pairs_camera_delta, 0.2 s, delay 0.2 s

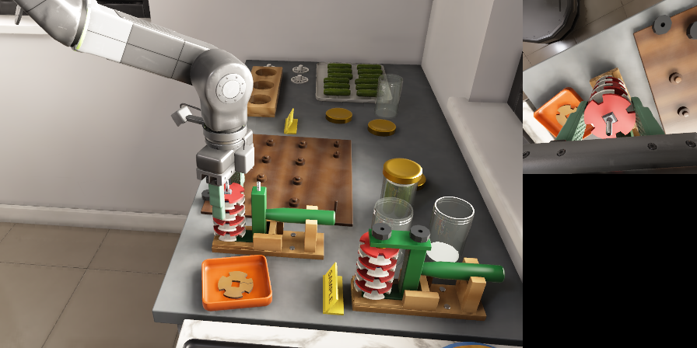R -58 47 836, 0 83 55, 43 -50 75, 57. Base. Camera 596, -1 -83 -55

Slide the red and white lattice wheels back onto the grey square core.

position x=+0 y=+0 z=+0 grip=+13 | base forward=+0 left=+0 turn_left=+0.0
